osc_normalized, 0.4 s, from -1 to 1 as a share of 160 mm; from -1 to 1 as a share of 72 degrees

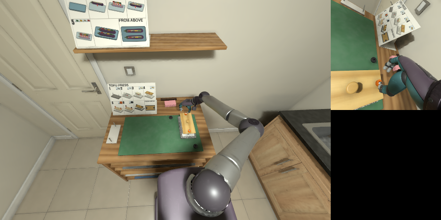R 655 -51 139, 0 0 -100, 55 84 0, 46, tips 15 16 124, 23 77 125, 7 77 125, -10 40 66, -21 40 59. Base. Camera 19 147 935, 63 -3 -77, -5 -100 0

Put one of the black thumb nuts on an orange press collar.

[0.097, 0.515, -0.211, 0.000, 0.002, 0.085, 0.05, 0.000, 0.000, 0.000, 0.000, 0.000, 0.000, 0.000, 0.000, 0.000, 0.000, 0.000, 0.000, 0.004, -0.002, 0.008, 0.000, 0.000, 0.000]
